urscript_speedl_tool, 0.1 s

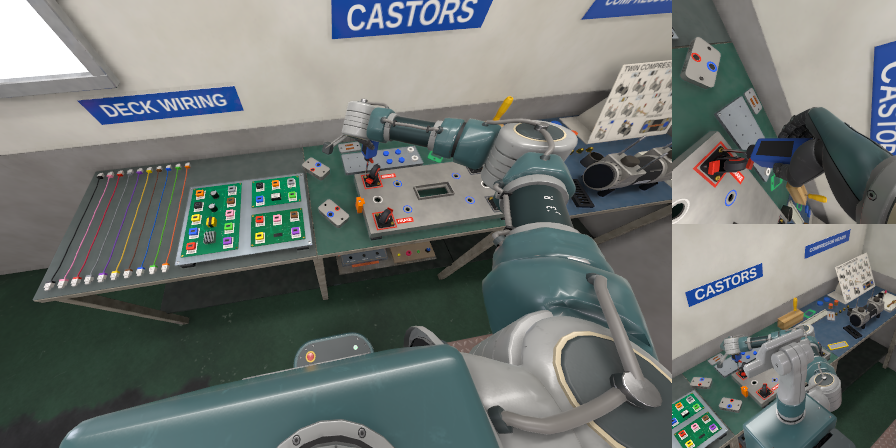R 100 499 597, 48 85 21, -34 -4 94, 36, tips 10 21 124, 21 71 125, 4 73 125, -12 75 121, -27 88 110. Base. Head -10 60. Camera 718, 0 87 50, 100 0 0

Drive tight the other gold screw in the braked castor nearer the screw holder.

speedl(in_tool([0.000, 0.000, 0.000, 0.00, 0.00, 0.00]), a=5)
rq_move(201)
set_thumb([0.000, 0.000, 0.000])
set_index([0.000, 0.000, 0.000])
set_middle([0.000, 0.000, 0.000])
set_ring([0.000, 0.000, 0.000])
set_little([0.000, 0.000, 0.000])
set_base([0.000, 0.000, 0.00])
set_head([0.00, 0.00])
